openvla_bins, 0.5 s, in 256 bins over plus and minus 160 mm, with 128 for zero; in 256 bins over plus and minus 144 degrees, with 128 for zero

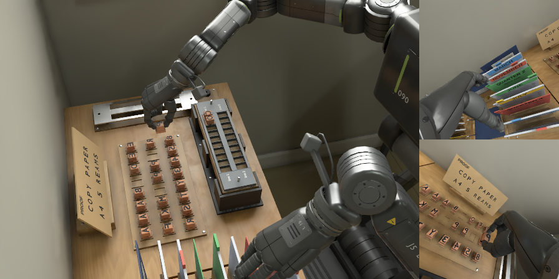R -129 -40 1217, -2 66 75, -97 16 -16, 6, tips 15 33 124, 16 62 125, 7 45 63, -10 42 56, -22 41 51. L 102 200 745, 0 66 75, 93 -28 25, 96, tips 15 12 123, 21 -106 124, 4 -106 125, -13 -107 122, -28 -104 102. Base. Camera 1015, 1 -66 -75

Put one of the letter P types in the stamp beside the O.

212 107 142 128 129 128 0 128 128 128 128 128 128 128 128 128 128 128 128 128 129 128 128 128 128 128 128 128 255 128 128 128 128 128 128 128 128 128 128 128 128 128 128 128 128 128 128
